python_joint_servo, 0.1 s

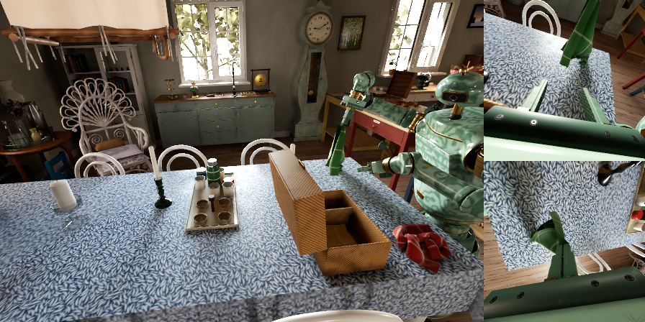R joints 123 35 -68 101 146 -132 0, 535 -141 330, 29 13 -95, 84 43 32, 1. L joints 96 69 -76 134 104 -43 7, 479 113 196, 34 -78 -53, -92 -39 -1, 60. Torso joints 181. Base. Camera 857 1073 683, 16 -88 -44, -99 -17 -3
right.servo_j([2.147, 0.616, -1.187, 1.755, 2.540, -2.310, -0.008])
right.gripper.move(0.001)
left.servo_j([1.669, 1.198, -1.329, 2.333, 1.820, -0.757, 0.124])
left.gripper.move(0.060)
torso.move(0.181)
base.move(0.000, 0.000, 0.000)

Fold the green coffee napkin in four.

right.servo_j([2.206, 0.568, -1.206, 1.715, 2.531, -2.300, 0.049])
right.gripper.move(0.000)
left.servo_j([1.669, 1.198, -1.329, 2.332, 1.821, -0.756, 0.123])
